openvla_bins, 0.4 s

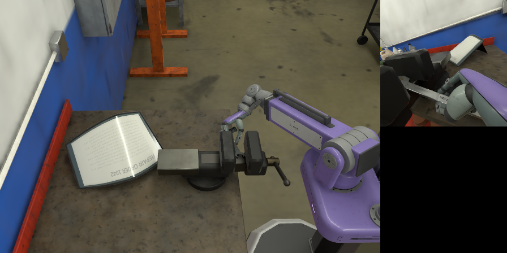R 175 62 1443, 3 99 -10, -100 2 -7, 15, tips 15 32 122, 24 62 123, 6 62 123, -8 28 67, -17 31 58. Camera 1165, -1 -68 -73

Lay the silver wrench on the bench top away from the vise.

128 115 122 128 128 128 1 128 128 128 128 128 128 128 128 128 128 129 126 128 129 127
